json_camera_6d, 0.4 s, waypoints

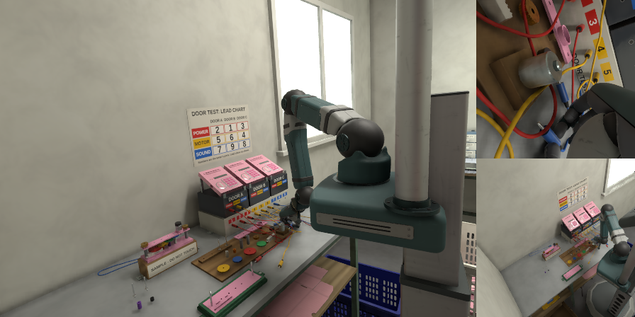R 245 307 1158, 37 79 48, -73 -7 68, 1, tips 18 34 106, 18 58 107, 6 43 66. Camera 527, -10 -98 -18
{"arm": {"position": [0.245, 0.307, 1.158], "rotation": [-0.575, 0.605, -0.551, -0.729, -0.074, 0.680], "gripper": 0.001, "thumb": [0.018, 0.034, 0.106], "index": [0.018, 0.058, 0.107], "middle": [0.006, 0.043, 0.066]}}

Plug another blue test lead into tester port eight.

{"arm": {"position": [0.250, 0.311, 1.155], "rotation": [-0.854, 0.337, -0.397, -0.465, -0.151, 0.872], "gripper": 0.000, "thumb": [0.018, 0.036, 0.105], "index": [0.019, 0.054, 0.106], "middle": [0.006, 0.044, 0.064]}}
